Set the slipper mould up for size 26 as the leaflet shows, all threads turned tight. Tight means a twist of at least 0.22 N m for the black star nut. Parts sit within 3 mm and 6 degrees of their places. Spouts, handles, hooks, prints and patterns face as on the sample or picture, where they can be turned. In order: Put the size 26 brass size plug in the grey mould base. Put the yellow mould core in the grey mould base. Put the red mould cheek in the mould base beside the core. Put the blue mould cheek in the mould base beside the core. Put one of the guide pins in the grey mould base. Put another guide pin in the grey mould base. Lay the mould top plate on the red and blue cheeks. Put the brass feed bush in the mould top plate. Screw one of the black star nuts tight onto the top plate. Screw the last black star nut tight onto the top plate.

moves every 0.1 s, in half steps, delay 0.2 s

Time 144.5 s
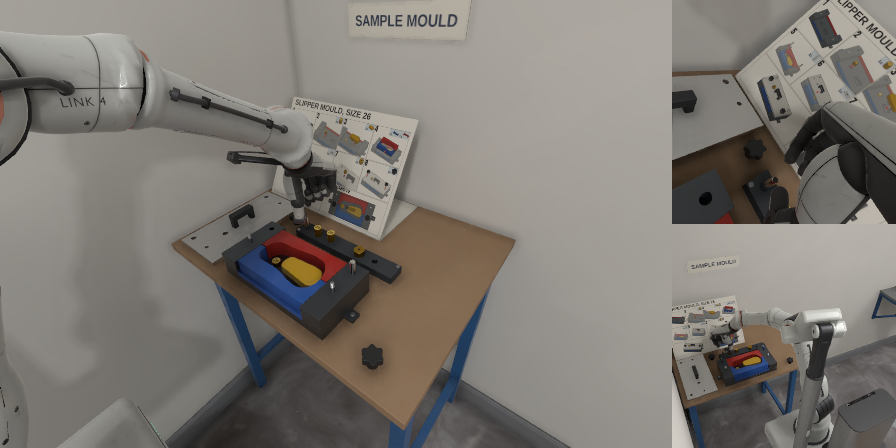C536 R475612418499600500519500598020t524537655i524596656m509562605r486557594l470555585e433506299

R499526497499500497500i501494500
R499518497t501501500
R499510497t500502500i500495500
Rt500503500i500495500
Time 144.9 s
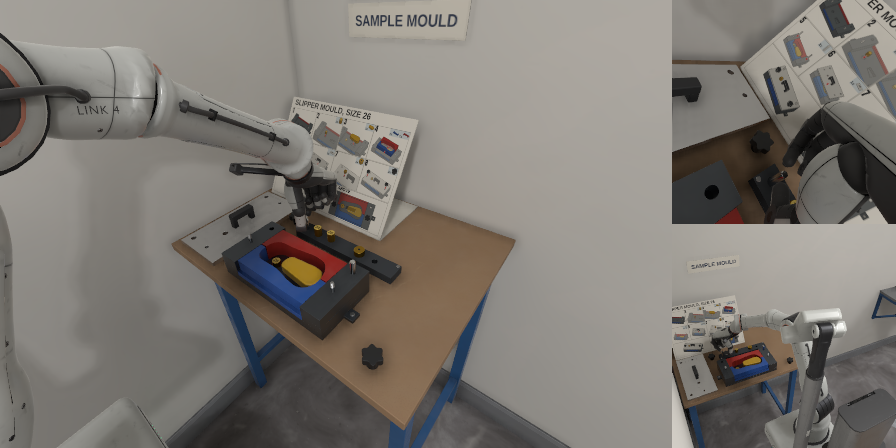C536 R475618418500600499518501598012t524542655i525589657m509562605r486557594l470555585e434507301

Rt500503500i501495500
R499498497t500504500i501495500
Rt500504500i500494500
Rt500504500i500495500
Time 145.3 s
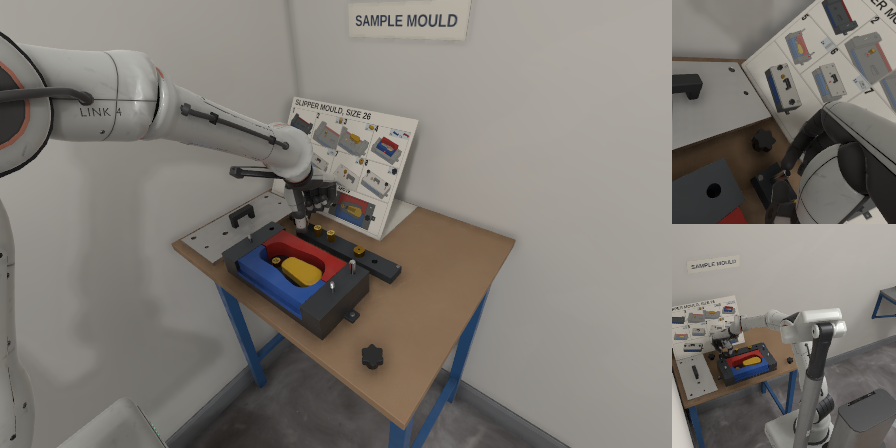C536 R475619418501600499518501598006t524545655i526583657m509562605r486557594l470555585e434507301

Rt500504500i500494500
Rt501502499i501496498
Rt501508496i502491494m500500497r500501497l500500497
Rt502515492i503485490m500500495r500500496l501500496
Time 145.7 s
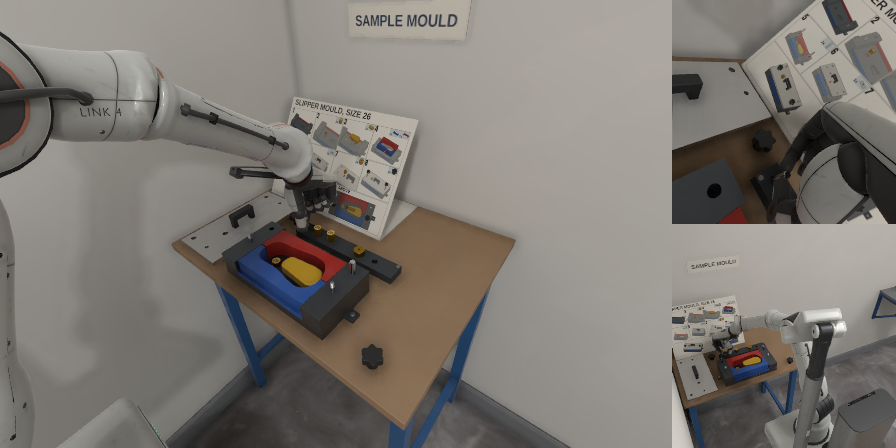C536 R475619418501600499518501598000t524549655i526579658m509561605r486557594l470555585e434507301

Rt502517491i503484490r500500496
Rt503518492i504482490m500500495r500500496l501501496
R499494497t502517492m500500496r499500496
R499486497m500500496r499500496l501501497
